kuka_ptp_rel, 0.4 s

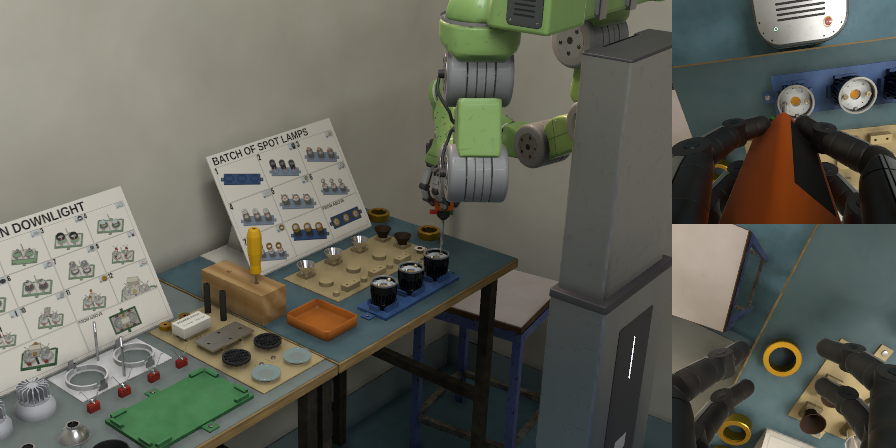R joints 14 -18 65 55 134 128 1, 471 -294 116, 0 0 -100, -50 87 0, 53, tips 18 -35 146, 18 34 146, -18 34 147, -18 -34 146. L joints -49 -19 78 52 54 -141 5, 348 -111 191, 1 -1 -100, 15 99 0, 18, tips 20 15 145, 18 -18 145, -18 -18 145, -18 17 145. Torso joints 800. Base. Camera -807 1560 995, 61 -69 -39, -75 -66 0

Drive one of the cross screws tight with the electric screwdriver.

R: GRIP(53.2)
L: PTP_REL {A1 0.01, A2 0.10, A3 -0.38, A4 0.11, A5 -0.25, A6 0.35, A7 -0.26}
L: GRIP(3.1)
